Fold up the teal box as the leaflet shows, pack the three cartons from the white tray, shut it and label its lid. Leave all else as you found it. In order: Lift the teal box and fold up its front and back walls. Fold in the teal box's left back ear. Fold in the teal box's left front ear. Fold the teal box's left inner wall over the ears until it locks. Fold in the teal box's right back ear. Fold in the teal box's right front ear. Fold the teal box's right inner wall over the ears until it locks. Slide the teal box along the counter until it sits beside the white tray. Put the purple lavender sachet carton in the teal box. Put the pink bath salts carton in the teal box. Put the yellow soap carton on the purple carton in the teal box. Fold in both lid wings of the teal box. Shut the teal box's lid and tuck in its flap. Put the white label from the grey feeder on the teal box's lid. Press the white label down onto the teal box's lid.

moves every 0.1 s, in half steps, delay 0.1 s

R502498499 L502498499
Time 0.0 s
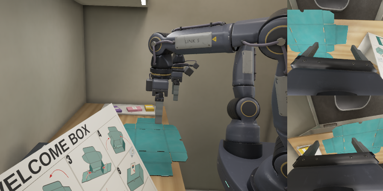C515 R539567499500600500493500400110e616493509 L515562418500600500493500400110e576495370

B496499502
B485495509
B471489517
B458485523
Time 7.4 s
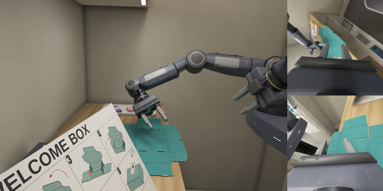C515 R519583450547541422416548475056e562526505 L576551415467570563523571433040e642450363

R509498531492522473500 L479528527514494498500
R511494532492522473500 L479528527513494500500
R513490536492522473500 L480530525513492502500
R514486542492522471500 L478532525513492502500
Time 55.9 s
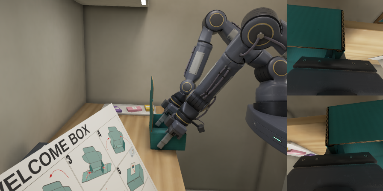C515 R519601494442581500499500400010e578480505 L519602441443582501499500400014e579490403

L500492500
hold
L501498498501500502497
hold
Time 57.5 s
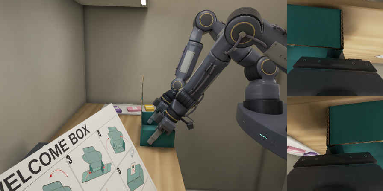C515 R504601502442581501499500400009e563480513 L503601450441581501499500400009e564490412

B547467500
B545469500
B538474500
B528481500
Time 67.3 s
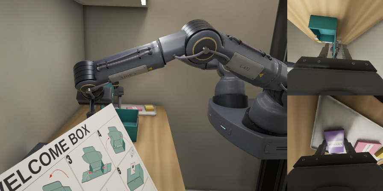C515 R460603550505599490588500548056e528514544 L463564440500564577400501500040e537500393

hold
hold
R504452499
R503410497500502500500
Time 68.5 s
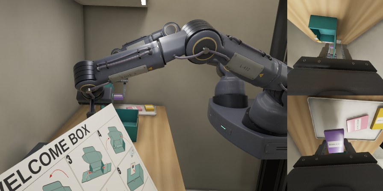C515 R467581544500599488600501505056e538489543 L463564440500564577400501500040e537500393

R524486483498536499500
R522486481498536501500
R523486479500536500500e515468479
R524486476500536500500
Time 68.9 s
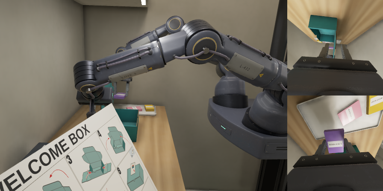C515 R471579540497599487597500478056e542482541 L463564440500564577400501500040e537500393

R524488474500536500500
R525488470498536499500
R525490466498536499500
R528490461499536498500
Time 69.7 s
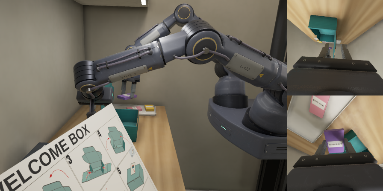C515 R482576522492599489571498429056e549469529 L463564440500564577400501500040e537501393

R516504425501536498500
R511506422500536500500
R504506422500536500500
R501506418502536499500
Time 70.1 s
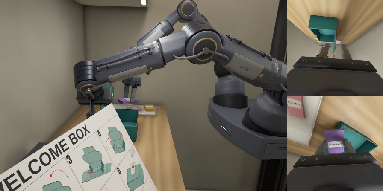C515 R484577506490599492549498413056e549467517 L463564440500564577400501500040e537501393

R496506416502536501500
R496508416501536502500
R495510418500538500500
R492510417500538500500e496522414
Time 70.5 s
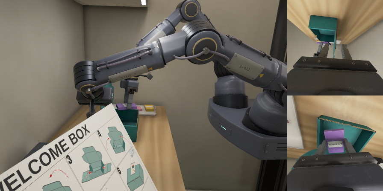C515 R482579487488599497523499403056e548470501 L463564440500564577400501500040e537500393

R492508417502536501500e499526413
R493506425502532501500e502528427
R497504453501520502500
R499502484498508501500 L502498501
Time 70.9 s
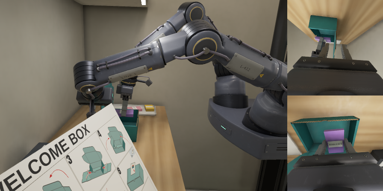C515 R481581472487599501500501400056e549474485 L463564440500564577400501500040e537500393

hold
R502500501500500500500
hold
R502498501
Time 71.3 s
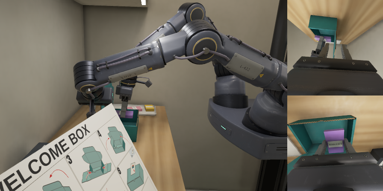C515 R481581472487599501499501400056e549474485 L463564440500564577400500500040e537500393

hold
hold
R501498502
R501498504
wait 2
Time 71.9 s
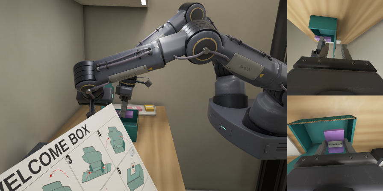C515 R480581472487599501499501400056e549474486 L463564440500564577400501500040e537501393

hold
R498536501
R496574501
R499586502500502500500
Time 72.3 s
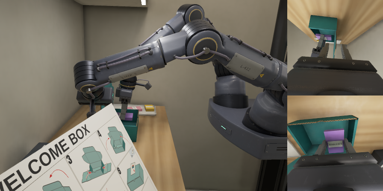C515 R480589472488599501499501400056e545479484 L463564440500564577400500500040e537501393

R499572502
R501558502
R500544500500500500510
R502522499500500500508
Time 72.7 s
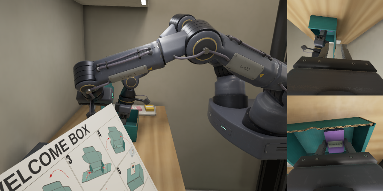C515 R479603472488599501498501400056e540487482 L463564440500564577400500500040e537500393

R502506501
hold
hold
hold
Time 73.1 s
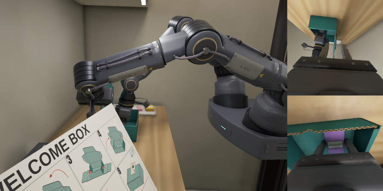C515 R480604472488599501498501400064e539488482 L463564440500564577400501500040e537501393

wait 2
R504452501
R507404502
R509390510499500504500
R514400525503498510500
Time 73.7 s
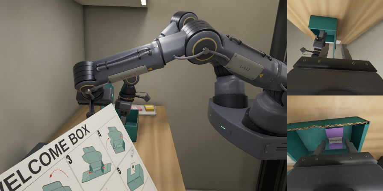C515 R480591473487599501498501400064e546477485 L463564440500564577400501500040e537500393

R521434556506498519500
R530466587508498529505
R533486605510496533500
R531496606508494533500
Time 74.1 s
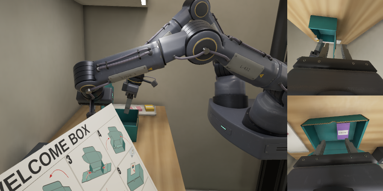C515 R485579487471595505500505400064e557465491 L463564440500564577400501500040e537501393

R527504607502490529500
R523508602497486524500
R516512585491484513500
R511514568490484503500
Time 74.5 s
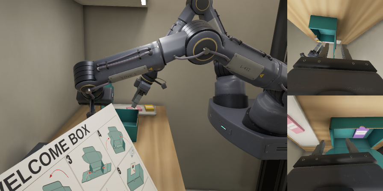C515 R491580509452588501507505400069e558461512 L463564440500564577400501500040e537501393

R505512559489484499500
R500514573493484492500
R496516595499486482500
R493518606504488472500
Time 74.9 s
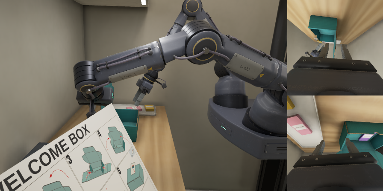C515 R491584524457590491519499402069e558466540 L463564440500564577400500500040e537501393

R493518610507490467500
R492516607511492466500
R491512598511494468500
R495508570510496476500
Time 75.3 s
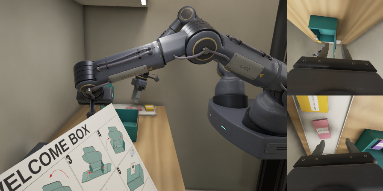C515 R488587548480598494527499404069e554474551 L463564440500564576400500500040e537501393

R499504534505498490500
R502500508503500497500
hold
hold
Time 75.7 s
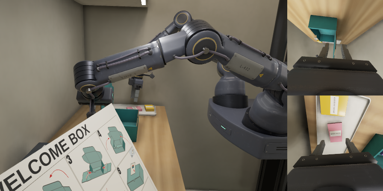C515 R488588555488599497528500404069e552476551 L463564440500564577400500500040e537500393

hold
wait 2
R503498495
hold
hold
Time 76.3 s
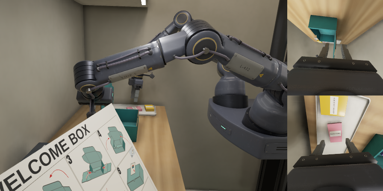C515 R488589554488599497528501404069e552476551 L463564440500564577400501500040e537501393

R502502499500500500506
R508520498
R512540499498498501500
R510546499
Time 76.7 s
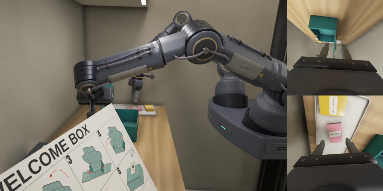C515 R489592554488599497528500404069e551479552 L463564440500564577400500500040e537501393

R506540500
R504538499
R502532499
R502520499
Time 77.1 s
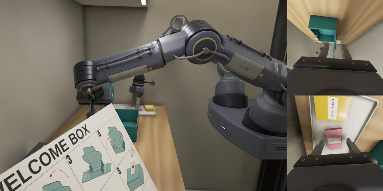C515 R490601554488599496529500404075e547483553 L463564440500564577400500500040e537501393

hold
hold
R502496499500500500493
hold
hold
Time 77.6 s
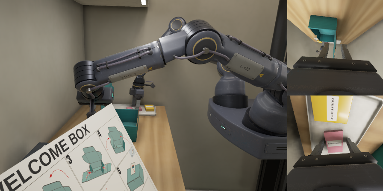C515 R490603554488599496529500404075e547484553 L463564440500564577400501500040e537501393

hold
R502498499501500502493
hold
R502498499500500500493
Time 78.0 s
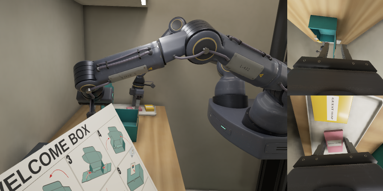C515 R490603554488599496529500404062e547484553 L463564440500564577400501500040e537501393

hold
R502498499500500500493
hold
hold
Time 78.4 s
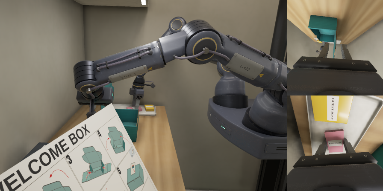C515 R490603554488599496529500404054e547484553 L463564440500564577400501500040e537501393

hold
R502454499
R501414496
R498410471500502500500
R493430442500506500500
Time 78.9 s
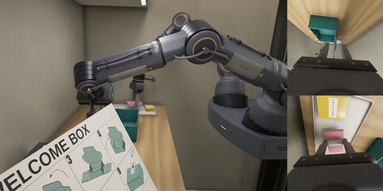C515 R489589552488599496528500404054e553476550 L463564440500564577400500500040e537500393

R491458419500508500500
R488478403500510500500
R489488399499514498500
R489488399499518498500
